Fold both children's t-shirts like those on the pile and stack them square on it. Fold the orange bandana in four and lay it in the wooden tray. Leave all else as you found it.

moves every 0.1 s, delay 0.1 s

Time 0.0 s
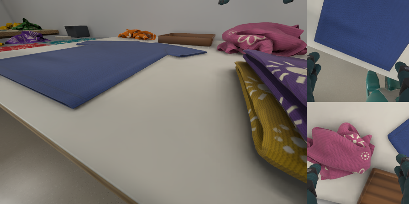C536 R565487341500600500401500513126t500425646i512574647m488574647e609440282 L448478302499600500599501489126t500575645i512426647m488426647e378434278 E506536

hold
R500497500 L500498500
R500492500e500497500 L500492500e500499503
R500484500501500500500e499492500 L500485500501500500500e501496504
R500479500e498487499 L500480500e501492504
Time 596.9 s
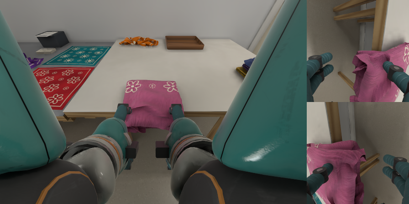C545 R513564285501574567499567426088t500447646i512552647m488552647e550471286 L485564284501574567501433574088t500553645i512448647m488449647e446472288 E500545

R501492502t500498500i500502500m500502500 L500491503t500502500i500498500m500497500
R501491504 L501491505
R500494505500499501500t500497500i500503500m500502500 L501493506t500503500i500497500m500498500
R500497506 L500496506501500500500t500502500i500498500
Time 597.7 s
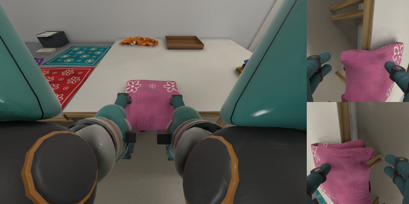C545 R513561289500573568499568427095t500443646i512555647m488555647e552467287 L485560289501573568501432573095t500556646i512445647m488445647e444467288 E500545

R500506508503500500500i500502499 L500506507503500500500
R500507504 L500507504e505505499
R500509502501500500500 L500509502501500500500
R500510501501500500500 L500510501
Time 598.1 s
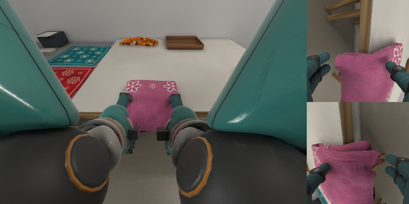C545 R513563293501571571499571429098t500442646i512557647m488557647e552469287 L485562292501571571501429571098t500558646i512444647m488443647e445470288 E500545

R500510500 L500510501501500500500
R500508500501500500500 L500508501
R500505501 L500505501
R500503503 L500503502501500500500
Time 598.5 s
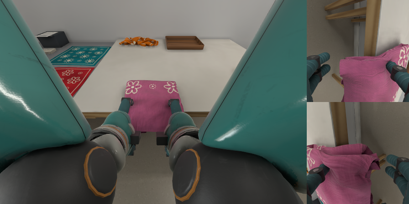C545 R513568293501569572499572431099t500441646i512557646m488557647e551473286 L485566292501570572501428570098t500558645i512444647m488443647e446473287 E500545

R500502504501500500500 L500502504
R500501506 L500501506
R500501507t500502499 L499500507501500500500
R500501509500500500500e499496501 L499500508
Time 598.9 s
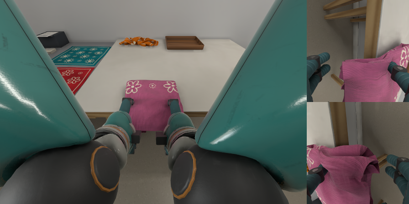C545 R513568295500568573499573432100t500440646i512557646m488557647e551474286 L485567294501569573501427569099t500559645i512444647m488443647e446474288 E500545

R501501509t500503500 L500501509
R501501510501500500500 L500501511501500500500
R500501512t500503501 L500500512e501495500
R500501513 L500500512
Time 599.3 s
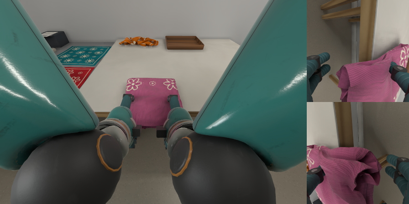C545 R514568299500567574499574433099t500441645i512557646m488557647e551473286 L485567298501567574501426567099t500559645i512444647m488443647e445474288 E500545

R500500513500500500500t500503501 L500500512
R500501508 L500501508500500500500t500498501
Rt500503501
Lt500498500
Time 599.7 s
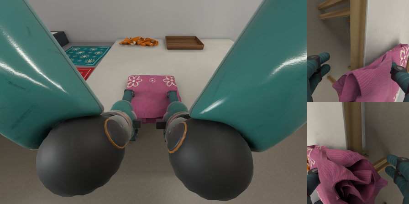C545 R514568303501567575499575433099t500441645i512557646m488557647e552472286 L485567302501567574501426567099t500559645i512444647m488443647e445472288 E500545

hold
hold
Lt500499500
L500501500
Rt500504501
L500501500t500499500
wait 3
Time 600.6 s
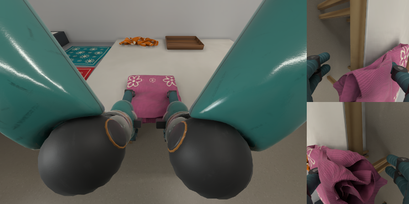C545 R514568303501566575499575434098t500442646i512557646m488557647e552472287 L485568302501567574501426567099t500559645i512444647m488443647e445472288 E500545

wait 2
R500497501500500500500t500503501i500498501 L500497500t500496501i500501500m500501500
R500494501t500508501i500493501m500495500 L500494501501500500500t500491501i500505500m500505500
R500493501500500500500t500504499i500495500m500496499 L501493502t500495500i500504500m500504500
R501493501501500500500t500502499 L501493501501500500500t500499500i500501500m500501500
R501493500t500501500i500497500m500496500 L500493500501500500500t500493500i500505500m500505500
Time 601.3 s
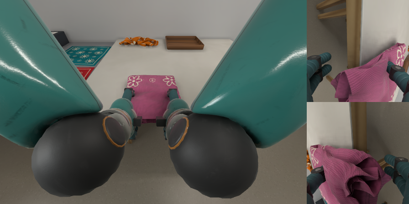C545 R514566304501566575499575434090t500447646i512553647m488554647e553470287 L486566303501566575501425566090t500553646i512447647m488446647e444471288 E500545

R500494500t500501500i500496500m500495500 L500494500501500500500t500499500i500504500m500504500
R500494500501500500500t500503500e497495500 L500495501501500500500t500498500i500504500m500504500
R501495500t500503500i500495500m500495500 L500495501501500500500t500499500i500504500m500504500
R500496500501500500500t500504500m500496500 L500496500501500500500i500504500m500504500
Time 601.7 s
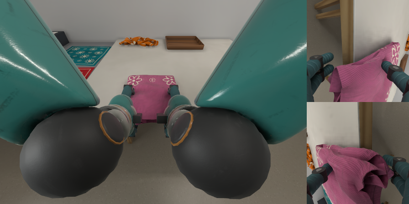C545 R514563304501565576499576435084t500448646i512549647m488549646e553468287 L486563303501565576501424565084t500551646i512450647m488450647e444469288 E500545

R500496500i500495500m500495500 L500496499t500497500i500504500m500504500
R500497499t500503500i500496500m500496500 L501497499t500497500i500505500m500505500
R500497499t500503500i500495500m500495500 L500497499t500497500i500505500m500505500
R500497499t500503500i500496500m500496500 L500497498t500497500i500505500m500505500e504496500
